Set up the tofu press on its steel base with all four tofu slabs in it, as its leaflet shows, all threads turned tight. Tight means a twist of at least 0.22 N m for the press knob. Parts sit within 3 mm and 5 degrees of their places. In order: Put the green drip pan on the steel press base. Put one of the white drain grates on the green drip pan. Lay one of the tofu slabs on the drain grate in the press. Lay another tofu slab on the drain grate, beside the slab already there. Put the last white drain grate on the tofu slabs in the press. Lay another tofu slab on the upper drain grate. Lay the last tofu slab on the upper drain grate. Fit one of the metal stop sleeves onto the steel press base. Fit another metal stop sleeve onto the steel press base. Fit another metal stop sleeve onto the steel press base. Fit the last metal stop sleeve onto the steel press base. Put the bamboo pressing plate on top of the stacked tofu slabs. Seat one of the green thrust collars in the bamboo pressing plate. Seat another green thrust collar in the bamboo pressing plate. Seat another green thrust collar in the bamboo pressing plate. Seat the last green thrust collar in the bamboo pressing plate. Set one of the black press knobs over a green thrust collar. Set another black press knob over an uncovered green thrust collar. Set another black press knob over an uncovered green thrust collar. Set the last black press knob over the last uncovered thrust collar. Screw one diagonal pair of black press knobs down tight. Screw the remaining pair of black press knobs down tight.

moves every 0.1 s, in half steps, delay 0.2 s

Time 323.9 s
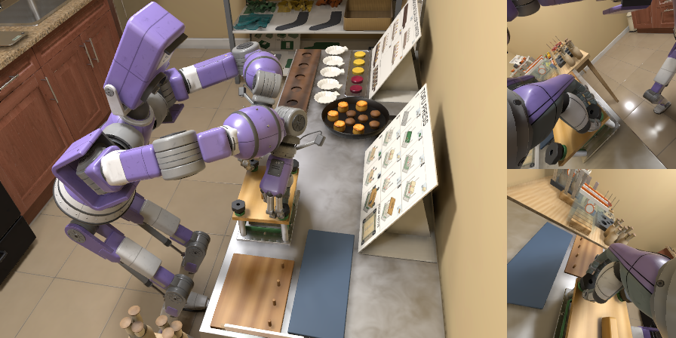C540 R499697448500600500438500422029t513523624i523567625m506567625r490543556e451638436 L480697497500600500562500579028t515475624i524432625m506432625r489458556e482665581

R504500495501586498500t503507499i500497499m500498499e514506529 L498500499501588498500t500492498i500504499m500503499
R504500495501546498500t500499500i500499500m500499500 L498500499503548499500t499500500i501500500m500499500r500501501
R501500496501518498500i500501500m500500499 L498500499503518499500t499500500i500499500
R501500498500506500500t500498500i500502500m500501500 L500500500501506498500t499500500i500498500m500497500
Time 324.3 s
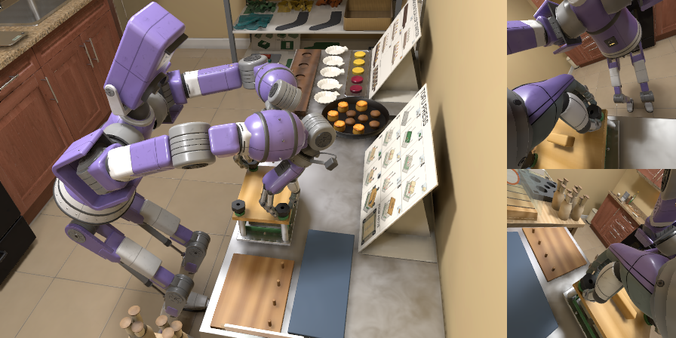C540 R499697448500600499403500478029t513524624i523568625m506569626r490543556e454639443 L480697497500600499598501522029t516476625i524432625m505432625r490457556e485665566

R501502498502480501500t500498500i500503500m500502500 L500500500501478498500t499500500i500497500m500497500
R500502500502434501500t500497500i500503500m500502500e491488490 L500500500501434498500t499501500i500497500m500496500e491494561
R501500503502400501500t501495500i500506500m500506500r500499504 L499502502501400498500t499505499i500495500m500495500r500501503
R500498504500388500500t502496500r500498506 L499500502500388500500t500505499r500501505e476488600
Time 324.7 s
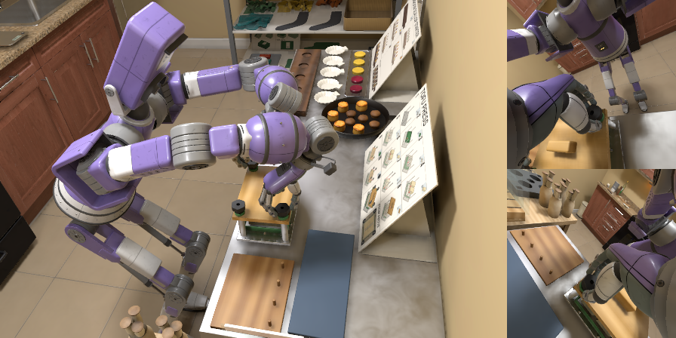C540 R499697447500600499404500471034t513521624i524570626m506570625r490543556e453638442 L480697496500600500596500529034t515478625i524429625m505429625r490458556e485665570

R499498502500388500500t502499500r500498508 L499500502499386502500m501498500r500502506
R498498499500386500500 L500500500500384500500t500501500r500501506e464466587
R500500500500390500500r500500504e457484438 L500500500498388499500
R500500500500396500500r500500502e459506424 L500498500498394499500
